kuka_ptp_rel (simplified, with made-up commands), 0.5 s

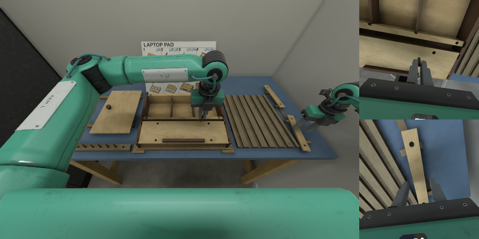R joints 111 91 -116 105 -92 85 25, 448 -584 35, 0 0 -100, -20 -98 0, 46. L joints 92 6 -84 102 -87 96 96, 453 -98 122, 0 1 -100, 0 -100 -1, 7. Torso joints 587. Base. Head 0 52. Camera 130 -3 506, 62 0 -79, 0 -100 0

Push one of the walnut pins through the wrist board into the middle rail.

R: PTP_REL {A1 0.01, A2 0.00, A3 0.02, A4 0.07, A5 -0.02, A6 0.03, A7 0.07}
L: PTP_REL {A1 -0.84, A2 -5.04, A3 -1.21, A4 -6.45, A5 -1.24, A6 -1.14, A7 -1.51}
L: GRIP(0.0)
